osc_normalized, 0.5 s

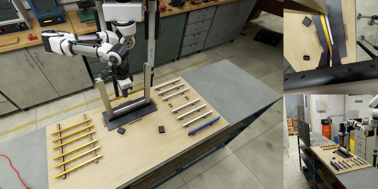R 569 35 177, 0 0 -100, -86 -51 0, 7. Base. Camera 1017 158 695, -65 -6 -75, -7 100 -2

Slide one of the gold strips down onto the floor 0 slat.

[-0.001, 0.000, -0.527, 0.000, 0.000, 0.000, 0.64, 0.000, 0.000, 0.000]
